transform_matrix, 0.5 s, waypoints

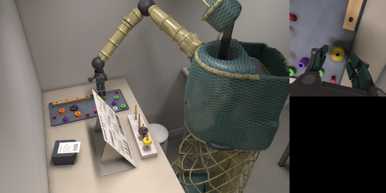R 714 -426 936, 0 0 -100, 25 -97 0, 64. Base. Camera 453 1080 2058, -3 -79 -61, -100 3 1
matrix: 0.967 0.254 0.002 0.714 0.254 -0.967 0.002 -0.426 0.003 -0.001 -1.000 0.936; gripper: 0.064
base: 0.000 0.000 0.000

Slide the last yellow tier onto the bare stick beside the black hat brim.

matrix: 0.967 0.254 0.003 0.712 0.254 -0.967 0.002 -0.427 0.003 -0.001 -1.000 0.911
